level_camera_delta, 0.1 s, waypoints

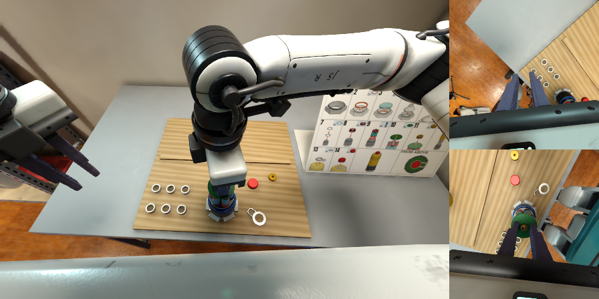R -7 351 157, -1 100 0, 20 0 -98, 26. L -273 300 148, -1 100 0, 60 0 80, 25. Base. Head -2 55. Camera 1325, 0 82 57, 100 0 0

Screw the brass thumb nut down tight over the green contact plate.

R500491500500501500500 L500501501 B500500500 E501500
